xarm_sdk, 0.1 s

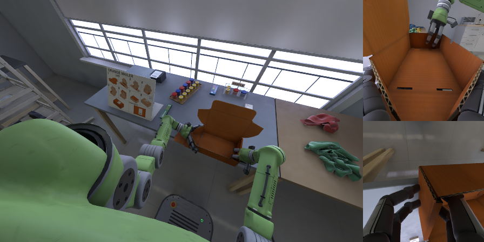R 490 -152 811, 30 24 -92, -7 97 23, 5, tips 18 -12 143, 18 8 142, -18 9 141, -18 -12 143. L 517 70 810, 2 -97 -23, -100 -2 0, 126, tips 19 94 132, 18 -92 136, -18 -89 137, -18 95 133. Base. Camera 102 31 1502, 56 26 -79, 41 -91 0
right.set_servo_cartesian([489.9, -152.1, 811.4, 166.2, 17.9, -180.0])
right.set_gripper_position(32)
right.move_thumb(18.5, -12.3, 142.6)
right.move_index(18.4, 8.4, 141.9)
right.move_middle(-18.4, 8.6, 141.5)
right.move_ring(-18.4, -12.0, 142.6)
left.set_servo_cartesian([517.4, 69.6, 810.0, 178.8, -76.9, -87.7])
left.set_gripper_position(850)
left.move_thumb(19.1, 94.1, 131.9)
left.move_index(18.4, -92.4, 135.7)
left.move_middle(-18.4, -88.6, 136.8)
left.move_ring(-18.4, 94.7, 133.5)
base.move(0.0, 0.0, 0.0)

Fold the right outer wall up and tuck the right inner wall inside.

right.set_servo_cartesian([490.0, -151.8, 811.6, 166.0, 18.0, -180.0])
right.set_gripper_position(0)
right.move_thumb(18.5, 0.5, 136.5)
right.move_index(18.4, -7.7, 133.7)
right.move_middle(-18.4, -7.9, 133.1)
right.move_ring(-18.4, 10.9, 129.9)
left.set_servo_cartesian([516.2, 76.5, 811.1, 179.7, -76.2, -89.1])
left.move_thumb(18.1, 91.1, 133.9)
left.move_index(18.4, -89.4, 136.7)
left.move_middle(-18.4, -81.6, 139.8)
left.move_ring(-18.4, 87.8, 137.5)
